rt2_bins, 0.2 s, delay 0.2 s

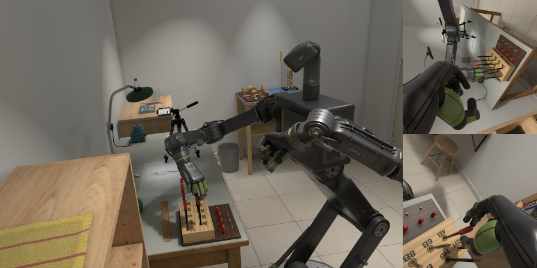R 505 -21 191, 0 -1 -100, -29 96 0, 25, tips 15 27 124, 24 67 125, 6 67 125, -10 40 63, -22 40 57. L 373 263 401, 65 -18 -74, 28 96 2, 10, tips 18 -29 106, 18 -64 108, 7 -44 74, -10 -40 66, -21 -39 60. Base. Camera 788 1033 837, -27 -90 -34, -94 32 -8

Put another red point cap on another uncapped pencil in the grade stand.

0 128 128 135 128 128 128 191 128 128 128 128 128 128 128 128 128 128 127 129 128 128 128 128 128 128 128 128 128 229 128 128 128 128 128 128 128 128 128 128 128 128 128 128 128 128 128 128
